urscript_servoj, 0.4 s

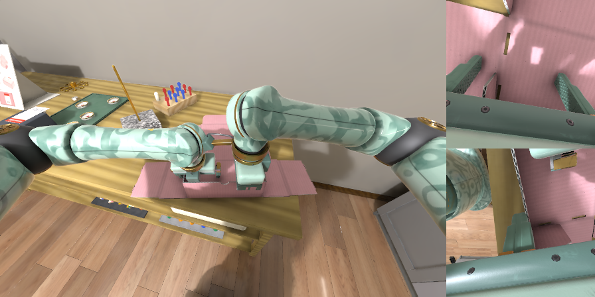R joints 99 22 -77 119 133 -126 49, 420 -48 88, 0 1 -100, 100 2 0, 0. L joints 99 28 -92 118 97 -106 124, 501 77 17, 30 0 -95, 1 -100 0, 110. Torso joints 174. Base. Head 0 46. Camera 222 0 427, 70 0 -72, 0 -100 0
servoj([1.7295, 0.3911, -1.3507, 2.0759, 2.3218, -2.2052, 0.8600]) # right
rq_move(255) # right
servoj([1.7254, 0.4965, -1.6099, 2.0524, 1.7011, -1.8585, 2.1687]) # left
rq_move(0) # left
set_torso([0.174])
set_base([0.000, 0.000, 0.0000])
set_head([-0.0003, 0.8034])

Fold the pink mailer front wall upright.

servoj([1.7756, 0.3900, -1.3512, 2.0863, 2.3627, -2.1980, 0.8766]) # right
servoj([1.6914, 0.5033, -1.6187, 2.0597, 1.6466, -1.8370, 2.1658]) # left
set_torso([0.173])
set_base([0.000, 0.000, 0.0001])
set_head([-0.0020, 0.8039])
